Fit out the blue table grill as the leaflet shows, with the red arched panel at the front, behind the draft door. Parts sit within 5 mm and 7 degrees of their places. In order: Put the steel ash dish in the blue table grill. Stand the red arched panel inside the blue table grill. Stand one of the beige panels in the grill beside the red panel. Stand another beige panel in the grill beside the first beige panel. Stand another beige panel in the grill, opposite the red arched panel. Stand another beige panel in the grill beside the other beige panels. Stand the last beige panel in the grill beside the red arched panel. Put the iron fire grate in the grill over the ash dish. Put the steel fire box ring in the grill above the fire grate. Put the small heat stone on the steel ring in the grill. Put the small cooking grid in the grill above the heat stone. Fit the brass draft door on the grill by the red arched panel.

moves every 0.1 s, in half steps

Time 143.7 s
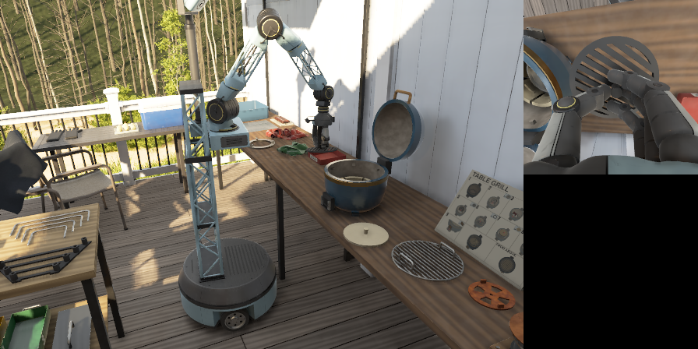C523 R575663736497599488482511598013t500489674i530503673m500525680r470503673e506508715

R558452395499536502500
R556460394500536503500e497514452
R553466389502536501500
R550474386504536501500
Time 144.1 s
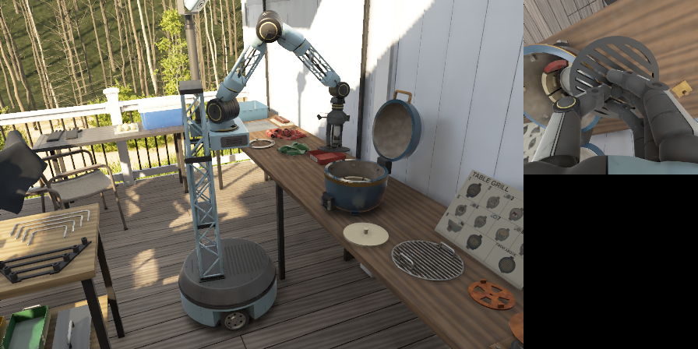C523 R586655713492599491508510599013t500489674i530502673m500525680r470503673e506511706

R548480385504536501500
R545490382506538499500
R545500380508540496500
R542510380509540495500
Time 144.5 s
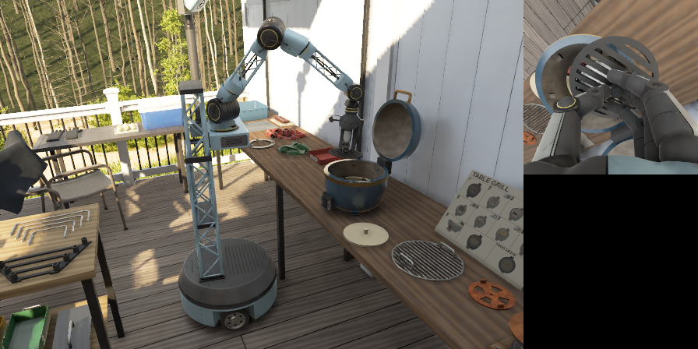C523 R596655688491600499537504593013t500489674i530502673m500525680r470503673e508518694

R537520389510544490500e504542434
R530528404509550482500
R520542434506540479500
R507562472502520488500
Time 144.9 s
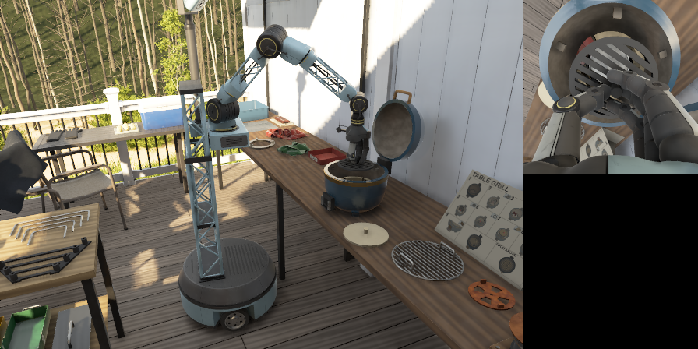C523 R602663670502600507563493577013t500489674i530502673m500525680r470503673e508526682

R502566501
R501548506
R498520503
R496504502
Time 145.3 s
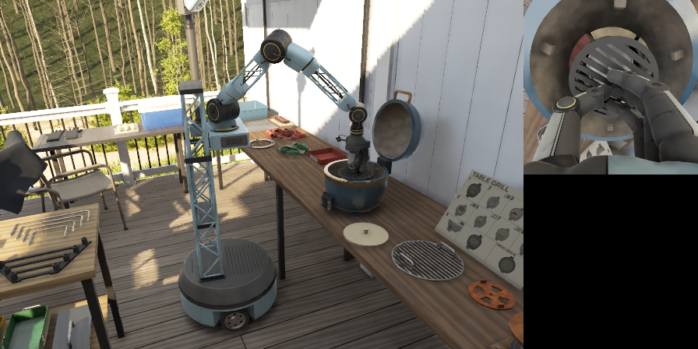C523 R602673670503600506563494577013t500489674i530502673m500525681r470503673e512531680

hold
R500496503
R499494502501500498500
hold
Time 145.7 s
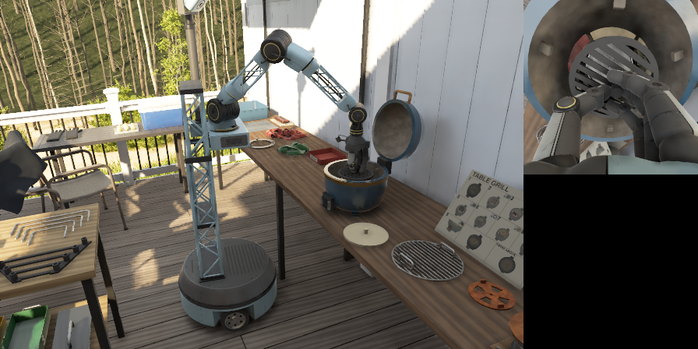C523 R602673670503600506563493577013t500489674i530502673m500525681r470503673e512531680

hold
R500494500t500516493m500469488r500499500
hold
R500492500
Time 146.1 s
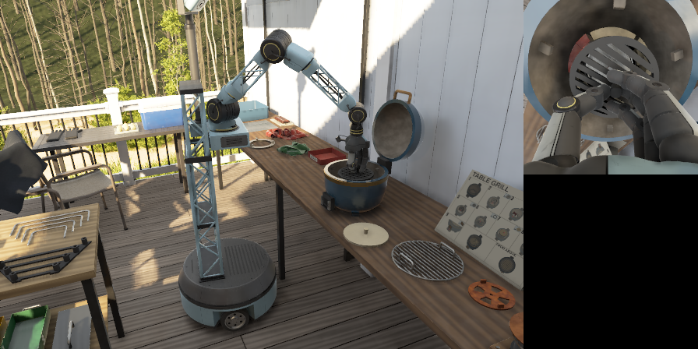C523 R602673670503600507563493577013t500488674i530502673m500524680r470502673e512531680

hold
Rt500518491i500499500r500499500
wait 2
R499520502
R500544500499500502500
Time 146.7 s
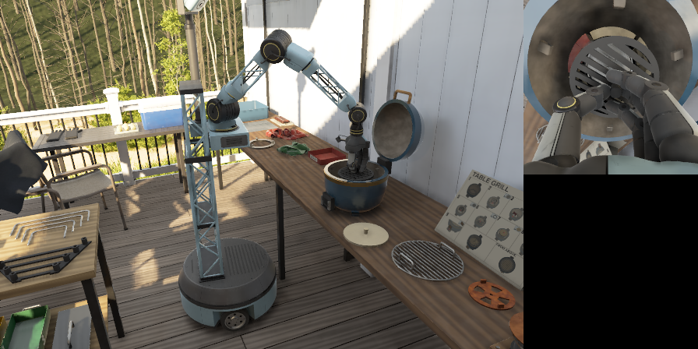C523 R603674670503600507563493577013t500488675i530501673m500524680r470502673e513531679

R498560499498502503500
R500558497
R497554500497500500500
R498548499497500500500
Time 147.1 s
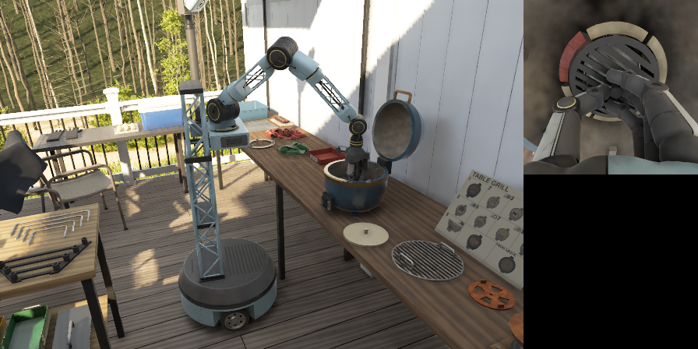C523 R602688670501600505564496577013t500488675i530501673m500524680r470502673e519539678

R500534500
R498522499
R497514500
R500516503t500514494m500480493
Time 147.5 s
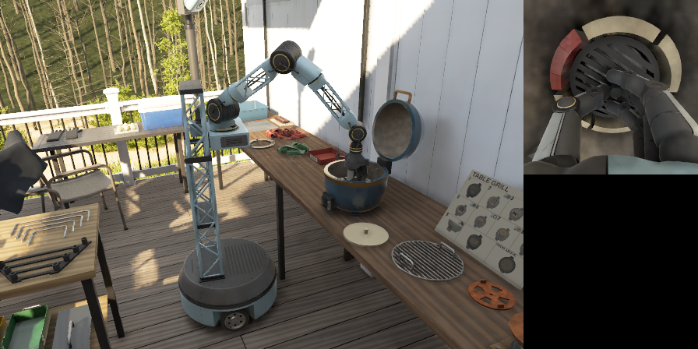C523 R602695670501600504564496577013t500488675i530501673m500524680r470501673e523543678

Rt500505498m500492498
Rt500499500m500500501
Ri500501500m500501500r500501500
Rt500499500i500502500r500502500
Rm500500499
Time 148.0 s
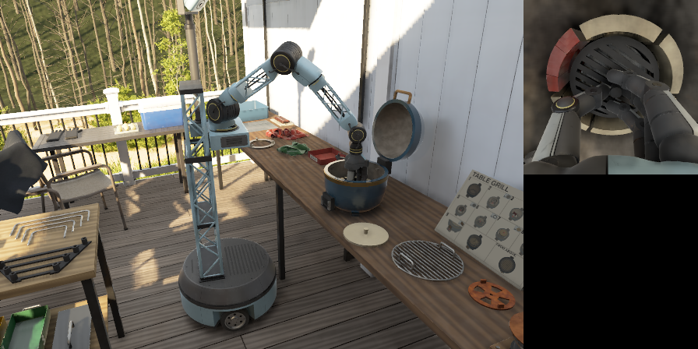C523 R602696670501600504564496577017t500486675i530503673m500527681r470503673e523543678

Rt500497499i500504500m500502499r500504500
Rt500496499i500504500m500504499r500504500
hold
Rm500502500
Rt500496501i500508503m500498499r500508503
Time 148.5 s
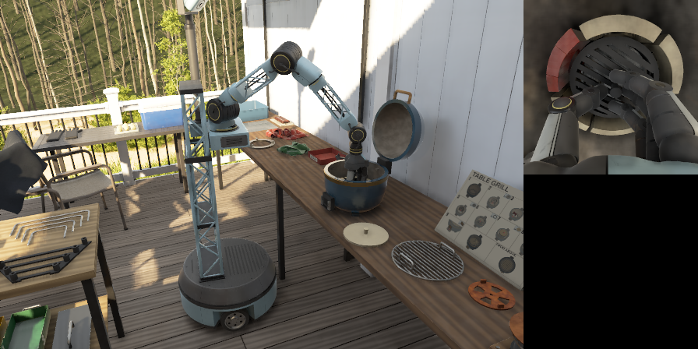C523 R602696670501600504564496577024t500483674i530506673m500530680r470506673e523543678

R502498501t500492501i500514504m500499498r500514504
R503498502t500490501i500517504m500501498r500517504
Ri500513503m500502499r500513503
Rt500495501m500501500
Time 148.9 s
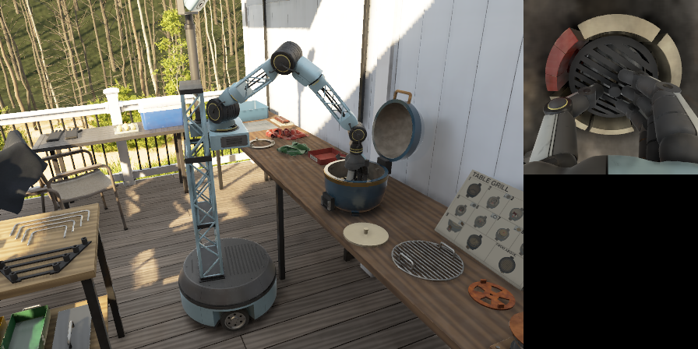C523 R603696670501600504564496577033t500474675i530522677m500530678r470523677e523543678

Ri500504501m500499500r500504501
Rm500497500
Rt500499500m500497500
Rm500497500
hold
R499500502m500499500
hold
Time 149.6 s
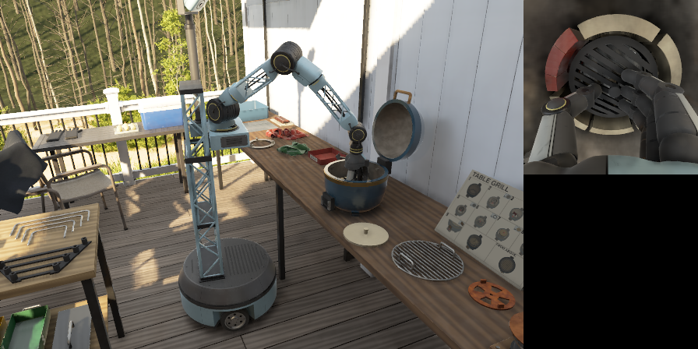C523 R603696670501600504564496577032t500472676i530526678m500527678r470526678e523543678

hold
hold
R502476501
R505446504
R505406504e464450513
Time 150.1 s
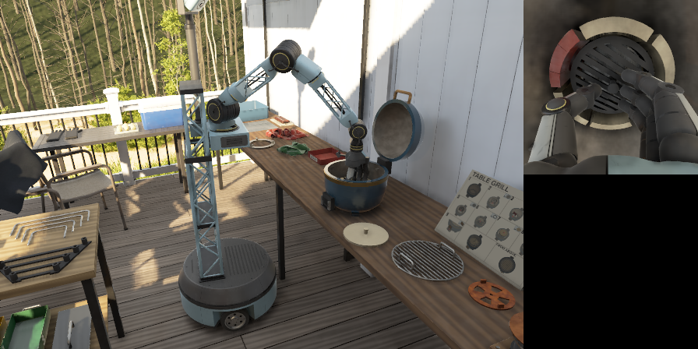C523 R603691671501600504564496577032t500472676i530526678m500527678r470526678e521540679

R502382501499500502500e453438517
R500366497
R499368507498500499500t500498500i500502500m500501500r500502500
R503398541494502485500t500495500i500506500m500505500r500505500e443430536
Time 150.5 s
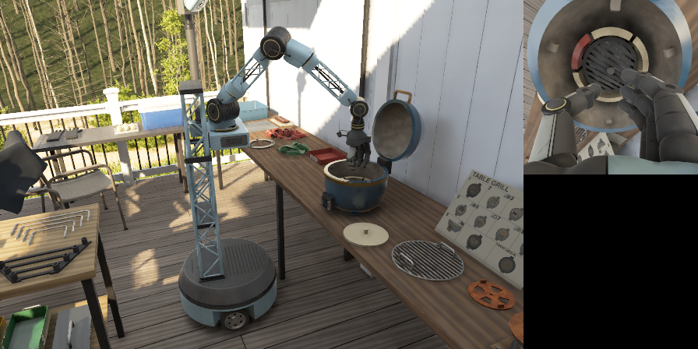C523 R603664671502600503564496577032t500471676i530526678m500527678r470527678e511526684

R505430578490506471500t500491500i500509500m500508500r500509500
R504456601489508466500t500489500i500511500m500511500r500511500
R504472611492508468500t500488500i500511500m500511500r500512500
R502486607495506471500t500488500i500511500m500511500r500511500
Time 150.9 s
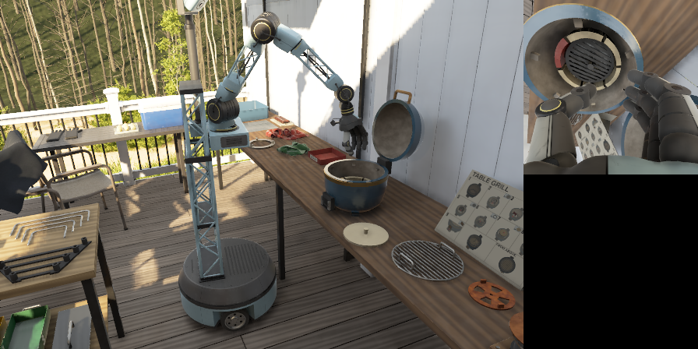C523 R605653691524597495566488574054t500461676i530538678m500538678r470538678e501511700

R499490591500506474500t500488500i500511500m500511500r500511500
R496492576502504481500t500488500i500512500m500512500r500511500
R496496566502504484500t500488500i500512500m500512500r500512500
R499498563504504485500t500487500i500512500m500512500r500512500
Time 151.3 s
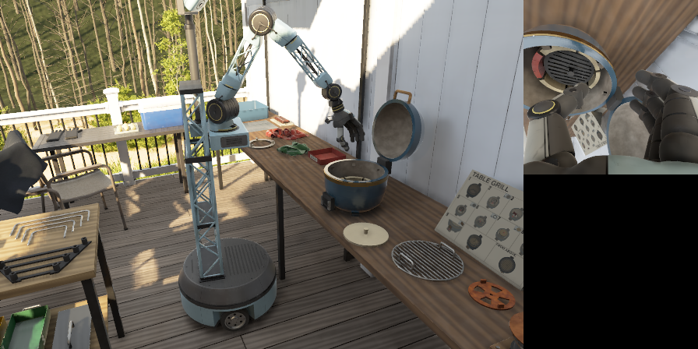C523 R605651708539592493566477571081t500447676i530551678m500551678r470551678e499504715

R497498562504504485500t500491500
R495498555504502488500
R495498547505502491500
R496500543503502492500
